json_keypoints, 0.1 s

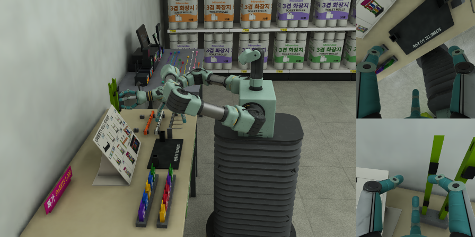R 796 -165 252, 95 29 -8, 22 -86 -47, 60, tips 0 -38 147, 33 19 147, -33 19 147. L 448 65 269, 0 0 -100, 0 -100 0, 142, tips 0 82 147, 71 -41 147, -71 -41 147. Base. Camera 128 1670 1052, 16 -89 -44, -99 -16 -3
{"right": {"points": [681.2, -199.5, 262.0, 787.0, -131.0, 270.9, 804.4, -199.1, 233.7], "thumb": [0.0, -37.9, 146.6], "index": [32.7, 18.9, 146.5], "middle": [-32.7, 18.9, 146.5]}, "left": {"points": [448.3, 65.1, 389.3, 448.1, -15.7, 269.2, 448.0, 146.4, 269.5], "thumb": [0.0, 82.0, 146.6], "index": [71.1, -41.1, 146.5], "middle": [-71.1, -41.0, 146.5]}, "base": [0.0, 0.0, 0.000]}

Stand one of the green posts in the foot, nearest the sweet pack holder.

{"right": {"points": [685.9, -207.2, 249.1, 797.2, -147.4, 247.5, 809.4, -223.4, 227.2], "thumb": [0.0, -37.6, 146.9], "index": [32.5, 19.4, 146.6], "middle": [-32.5, 19.4, 146.6]}, "left": {"points": [448.2, 65.0, 389.3, 448.0, -15.7, 269.1, 447.9, 146.4, 269.6]}, "base": [0.0, -0.2, 0.000]}
